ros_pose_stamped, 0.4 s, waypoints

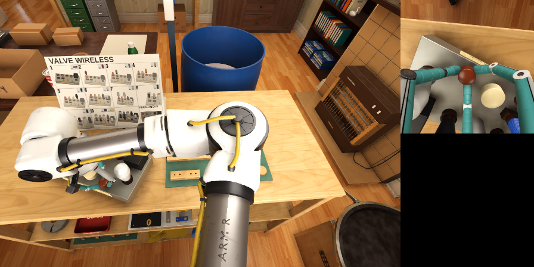R 543 -169 70, 3 0 -100, 76 65 2, 23, tips 0 -19 198, 16 8 199, -14 9 198. Base. Camera 185 -302 674, 50 -33 -80, -50 -87 4
pose: {position: {x: 0.5431, y: -0.1693, z: 0.0696}, orientation: {x: 0.419, y: 0.908, z: 0.005, w: 0.015}}
gripper: {position: 0.0229}
thumb: {thumb_x: 0.0000, thumb_y: -0.0190, thumb_z: 0.1983}
index: {index_x: 0.0160, index_y: 0.0084, index_z: 0.1985}
middle: {middle_x: -0.0142, middle_y: 0.0086, middle_z: 0.1985}
base: {forward: 0.0000, left: 0.0000, turn_left: 0.000}

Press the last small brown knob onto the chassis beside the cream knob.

pose: {position: {x: 0.5428, y: -0.1700, z: 0.0670}, orientation: {x: 0.419, y: 0.908, z: 0.005, w: 0.007}}
gripper: {position: 0.0085}
thumb: {thumb_x: 0.0000, thumb_y: -0.0007, thumb_z: 0.1922}
index: {index_x: -0.0073, index_y: -0.0040, index_z: 0.1897}
middle: {middle_x: 0.0088, middle_y: -0.0047, middle_z: 0.1888}
base: {forward: -0.0001, left: 0.0007, turn_left: 0.000}
